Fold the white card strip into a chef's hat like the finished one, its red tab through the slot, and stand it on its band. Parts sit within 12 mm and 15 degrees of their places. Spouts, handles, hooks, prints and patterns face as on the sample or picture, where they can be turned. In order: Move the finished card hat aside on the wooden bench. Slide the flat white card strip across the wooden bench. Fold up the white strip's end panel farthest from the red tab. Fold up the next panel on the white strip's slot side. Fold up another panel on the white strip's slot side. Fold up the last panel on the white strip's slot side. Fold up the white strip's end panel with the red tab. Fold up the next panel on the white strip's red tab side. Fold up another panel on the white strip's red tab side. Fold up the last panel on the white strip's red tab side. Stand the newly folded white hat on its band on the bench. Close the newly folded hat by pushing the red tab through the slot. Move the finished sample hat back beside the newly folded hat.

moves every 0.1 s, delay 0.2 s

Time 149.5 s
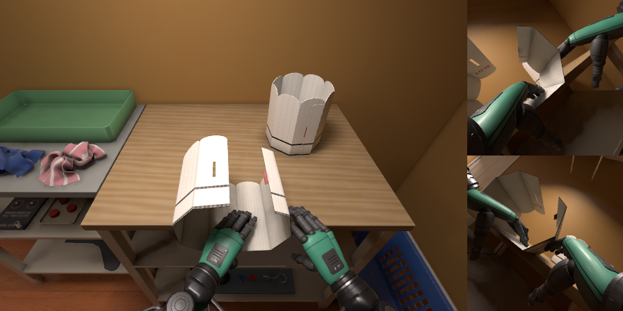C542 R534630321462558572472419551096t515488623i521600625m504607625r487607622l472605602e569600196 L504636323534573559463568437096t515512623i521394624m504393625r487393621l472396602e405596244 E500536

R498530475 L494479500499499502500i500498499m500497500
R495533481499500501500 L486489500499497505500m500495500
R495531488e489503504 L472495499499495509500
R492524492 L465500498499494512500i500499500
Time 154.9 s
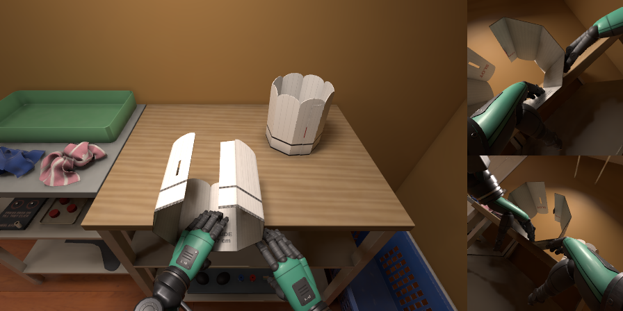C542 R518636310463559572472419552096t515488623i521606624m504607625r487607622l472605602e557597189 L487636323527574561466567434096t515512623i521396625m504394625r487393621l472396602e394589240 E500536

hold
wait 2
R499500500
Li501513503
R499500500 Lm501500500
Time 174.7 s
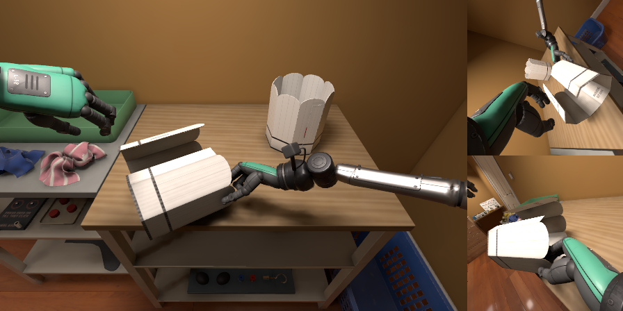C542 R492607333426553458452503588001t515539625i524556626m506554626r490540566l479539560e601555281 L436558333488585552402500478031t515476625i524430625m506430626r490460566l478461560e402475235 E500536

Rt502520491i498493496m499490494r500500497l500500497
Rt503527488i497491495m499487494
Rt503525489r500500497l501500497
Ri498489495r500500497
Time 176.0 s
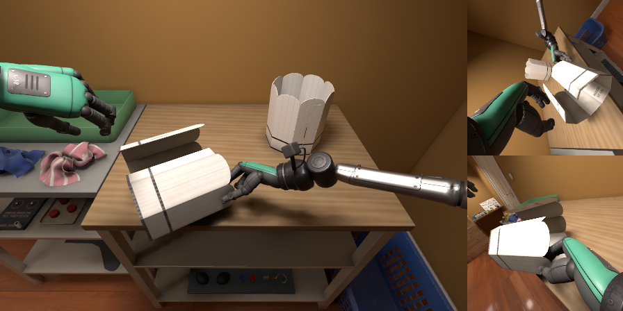C542 R492607333427554458452503588000t516542624i524553625m509552625r490541558l479540553e601554281 L436558333488585552402500478031t515476625i524430625m506430626r490460566l478461560e402475235 E500536

R496474514507492489500r499501499l500501499
R497475516508492488500e485470515
R497477516508491489500e483472514
R496477516508490489500e481477513
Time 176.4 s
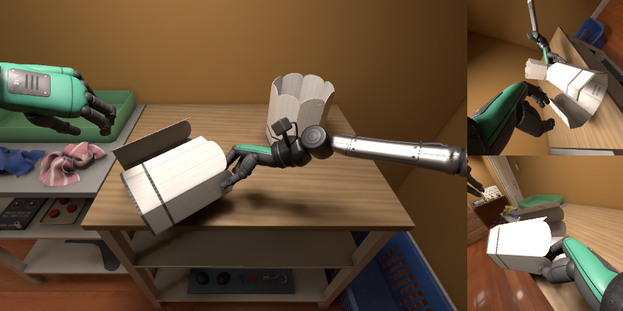C542 R491599337439566456444503583000t516542624i524553625m509552625r490542556l478541551e598544286 L436558333488585552402500478031t515476625i524430625m506430626r490460566l478461560e402475235 E500536

R495479515509490490500
R495479514509491490500
R495481513509490491500
R496482512509490491500
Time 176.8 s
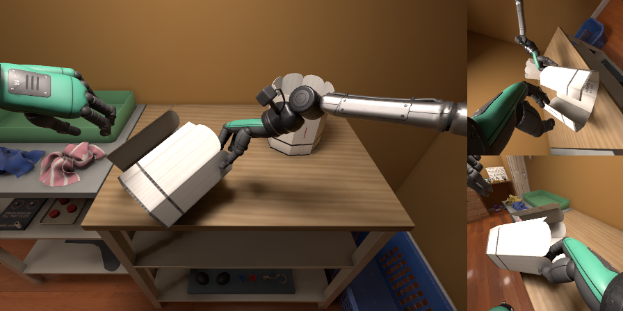C542 R490591344456580458434503575000t516542624i524553625m509552625r490542556l478541551e590534292 L436559333488585552402500478031t515476625i524430625m506430626r490460566l478461560e402475235 E500536

R496484511510490491500
R496484511510490492500
R496486510510490492500
R497488510510490493500
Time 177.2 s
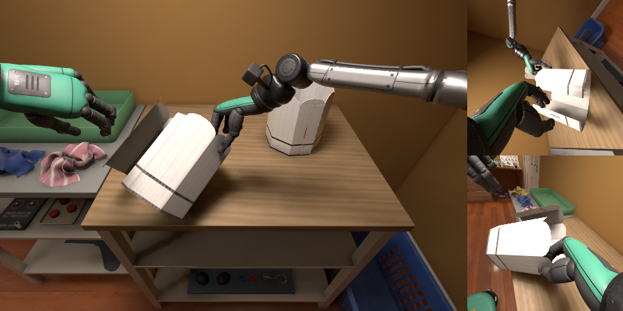C542 R489584350473590465424503565000t516542624i524553625m509552625r490542556l478541551e583529295 L436559333488585552402500478031t515476625i524430625m506430626r490460566l478461560e402475235 E500536

R498489509511490493500
R500490508511490493500e490490502
R501490507511489494500e492490501
R501492506511489495500
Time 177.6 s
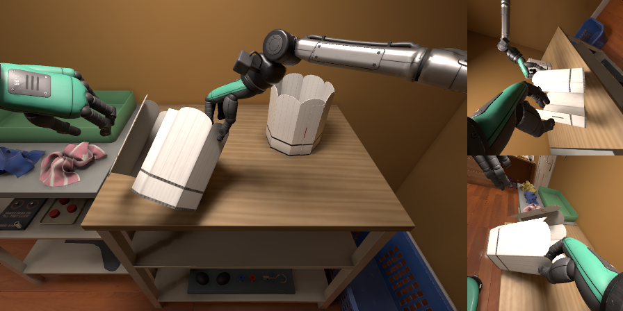C542 R488579354487596476415502553000t516542624i524553625m509552625r490542556l478541551e577525297 L436559333488585552402500478031t515476625i524430625m506430626r490460566l478461560e402475235 E500536

R502493506511490495500
R504494505511490495500
R505495505511489496500
R506497505512489496500m496487492r500501500
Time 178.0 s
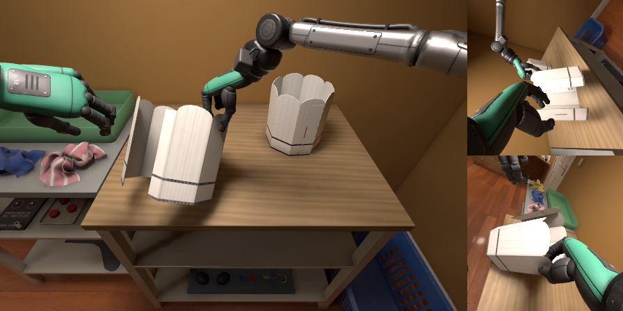C542 R489576358498600491408502539000t516542624i524553625m509552625r490542556l478541551e575522297 L436558333488585552402500478031t515476625i524430625m506430626r490460566l478461560e402475235 E500536

R508498505512489497500
R510498504512489497500
R511500505511489498500
R512502505511489498500e511500496
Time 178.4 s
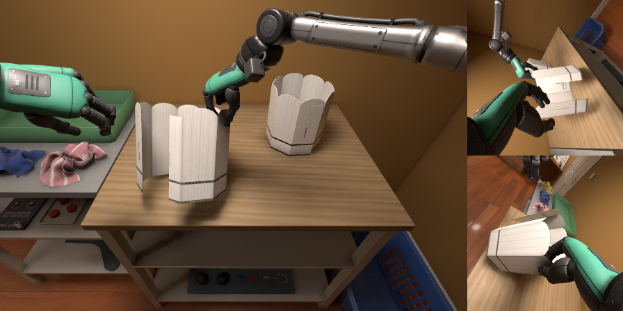C542 R492575361503600508403501525000t516542624i524553625m509552625r490543556l478541551e576521297 L436558333488585552402500478031t515476625i524430625m506430626r490460566l478461560e402475235 E500536

R514504505512489499500e515504495
R516504506512489499500e517507494
R517505507512489500500e517509494
R519507507511489500500
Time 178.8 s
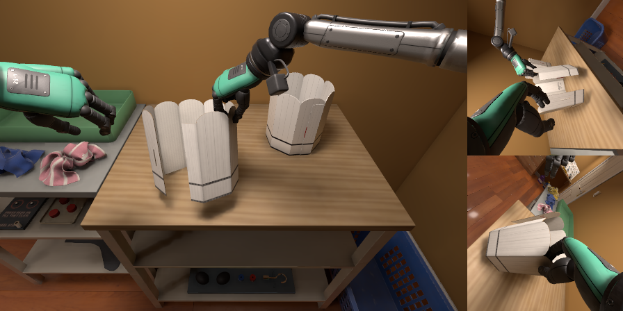C542 R497575363503597526400501509000t516542624i524553625m509552625r490543556l478541551e581522295 L436558333488585552402500478031t515476625i524430625m506430626r490460566l478461560e402475235 E500536

R520507508511489500500
R521508509511489501500
R520508509510490501500
R516506507508493501500
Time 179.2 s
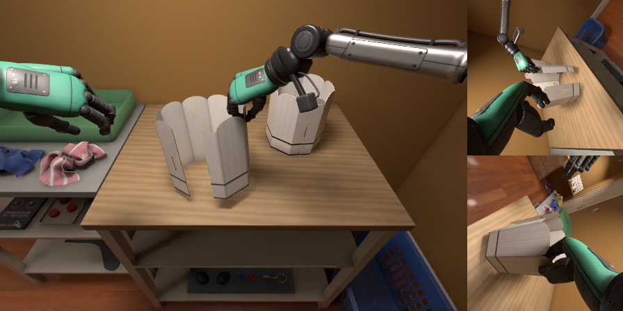C542 R504577367497591542400500493000t516542624i524553625m509552625r490543556l478541551e588527292 L436558333488585552402500478031t515476625i524430625m506430626r490460566l478461560e402475234 E500536

R510503504505496501500
hold
hold
hold
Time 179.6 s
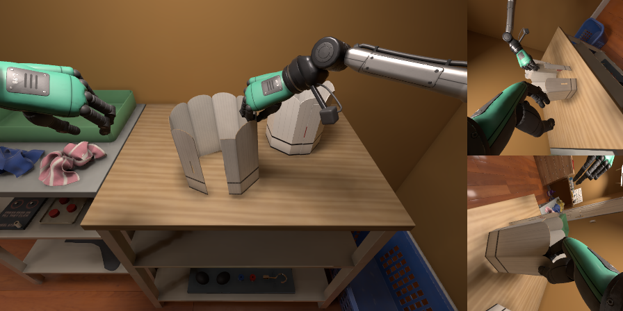C542 R510579371491585552402500482000t516542624i524553625m509552625r490543556l478541551e593532290 L436558333488585552402500478031t515476625i524430625m506430626r490460566l478461560e402475234 E500536

R500500500
R501500500500499500500 L501500501500501500500
R501500500500497501500 L506500506500503500500e494504509
R502500499500495502500 L513501512500507500500e491508517
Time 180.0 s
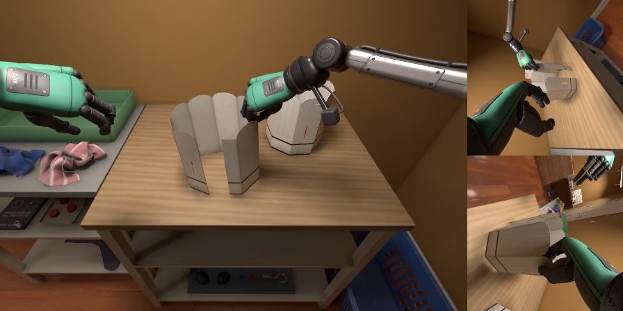C542 R510579371490585552402500482000t516542624i524553625m509552625r490543556l478541551e594532290 L436558333488585552402500478031t515476625i524430625m506430626r490460566l478461560e402475234 E500536

R502500498500492503500 L520501519500510500500e489513526
R504501498500490503500 L524502524500513500500e489518533
R504501499500490503500 L526502526500514500500e490520536
R504502499500490503500 L526502526500514499500e492522537
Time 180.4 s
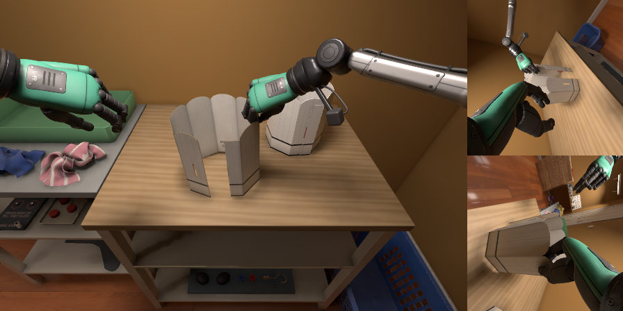C542 R511580371485584552403498475000t516542624i524553625m509552625r490543556l478541551e594535290 L442559338493585553401500487031t515476625i524430625m506430626r490460566l478461560e399478242 E500536

R503504499500489503500 L526501525500514499500e495523537
R503505498500490503500 L525501523501513500500e498523535
R502505499500492503500 L520501519501511500500e499520528
R502504499500494502500 L514501514501508499500e500516520
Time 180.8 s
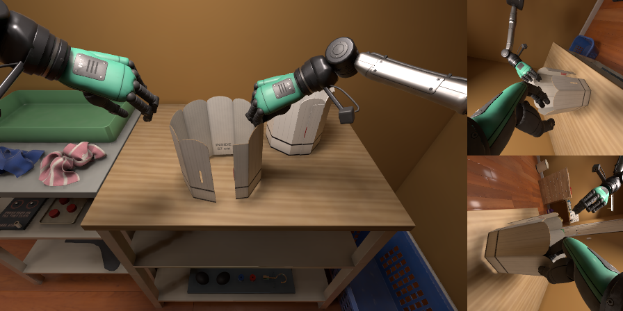C542 R512580370473583549408494460000t516542624i524553625m509552625r490543556l478541551e593539290 L453560349504585552400500507031t515476625i524430625m506430626r490460566l478461560e397487257 E500536

L507500507e500509510
Rt503524489i497491496m496486492 Le499504503
L500498499500500500500
hold
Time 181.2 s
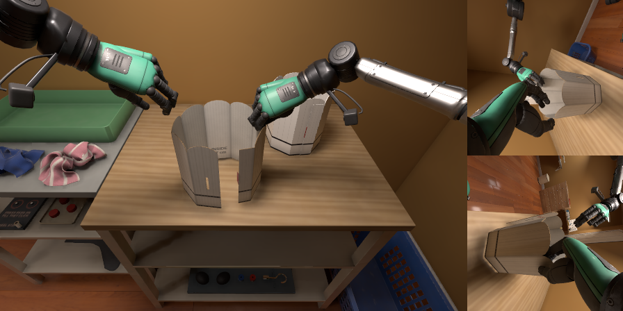C542 R513582370467582546412491453000t516542624i524553625m509552625r490543556l478541551e592541290 L460560355510585552402500519031t515476625i524430625m506430626r490460566l478461560e397493266 E500536

Ri498489496m497487493
Rt503521491i498490496m498488494 L501504502500499500500
Rt502519492i498491496m497489494 L504519509500496500500e499512511
Rt501517493i498493497 L507533516500494499500
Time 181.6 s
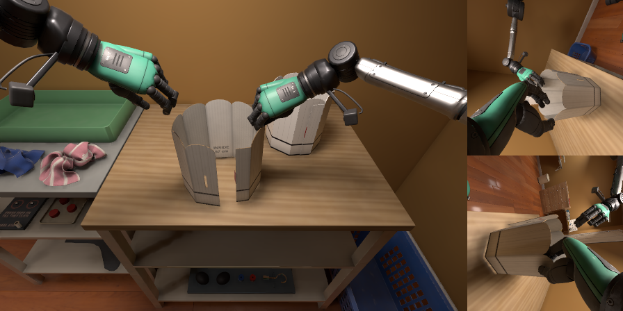C542 R513582370467582546412491453000t517542624i524554625m508552625r490543556l478541551e592541291 L460560355510585552402500519031t515476625i524430625m506430626r490460566l478461560e397493266 E500536

Rt501516493m497490494 L506535518500495499500
Rt502515494i498494497m499492495 L503528516t500499500i500501501m500501500
Rt502514495m499492496 L502523514
Ri498494498 L502520511t500496500i500502500m500504500
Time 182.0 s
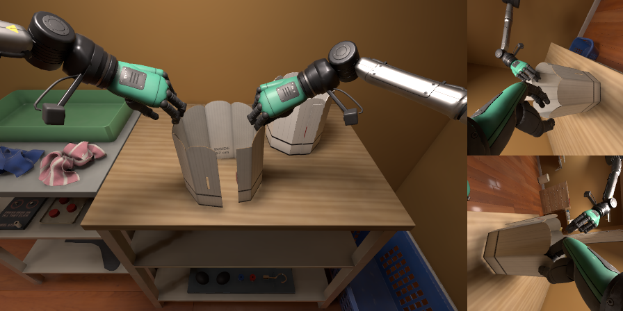C542 R513582370467582546412491453000t516542624i524554625m506552625r490543556l478541551e592541290 L462571360507585552401501513031t515476625i524430625m506430626r490460566l478461560e398498272 E500536

Rt502513495m500493496 L502515509t500494500i500507500m500506500
Rm500493496 L500510506m500506500
Rt501512495i499493497 L500505503t500498499i500502499m500502499
Lt500493499i500503499m500504499r500500499l501500499
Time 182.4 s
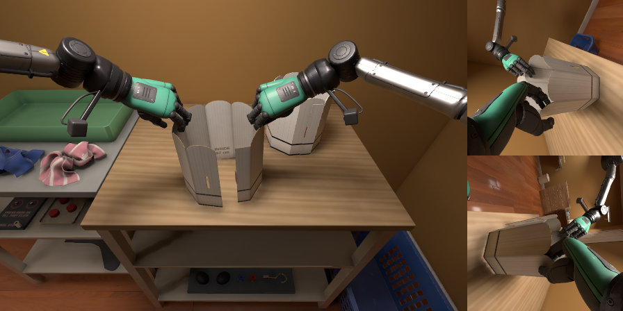C542 R513582370467582546412491453000t516542624i524555625m505553625r490543556l478541551e592541290 L463579366507585552401501513024t515472625i524433626m506434626r490460566l478461560e400504278 E500536

Lt501489497i499505498m500506498r500500497l501500497
Lt501491498i499504499m500505499
Lt500502501i500500501m500501501r500500501l500500501
Lt499503502i501501501m500503501
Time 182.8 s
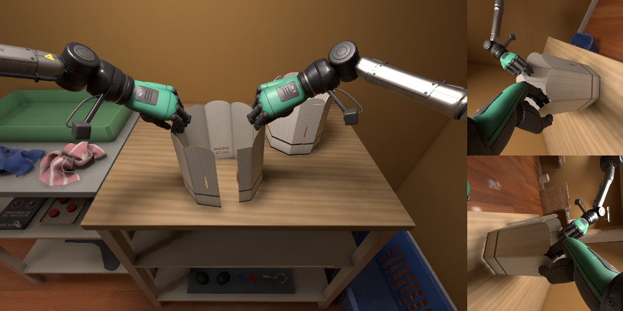C542 R513582370467582546412491453000t516542624i524554625m506553625r490543556l478541551e592541290 L463581366507585552401501513011t515465623i523439625m506439625r490460565l479461559e400505279 E500536

Lt499502502i501502501
Lt499497501i500505500m500505500
Lt500496500i500505500m500505500
Rt501512496 Lt500495500i500505500m500505500
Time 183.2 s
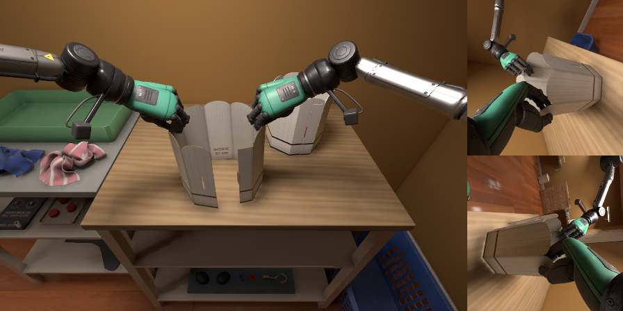C542 R513582370467582546412491453000t516542624i524554625m506553625r490543556l478541551e592541290 L463581366507585552401501513007t515464624i524441625m506443625r490460566l479461560e400505279 E500536

Lt500495500i500505500m500504500
Lt500497499i500501500m500502499
Ri499495498 Lt501491496i499502498m500504497r500500498l500500498
Lt502486494i498504497m499507495r500500497l501500497
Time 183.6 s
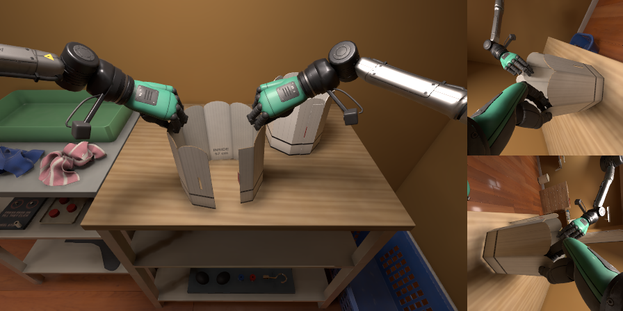C542 R513582370467582546412491453000t516542624i524554625m506553625r490543556l478541551e592541291 L463580366507585553401501513000t515461625i524447626m506447626r490460566l479461560e400505279 E500536

Li499505498
Lm499508496r500500497l501499497
Li499506498r500500497
Lm500507497l500500498
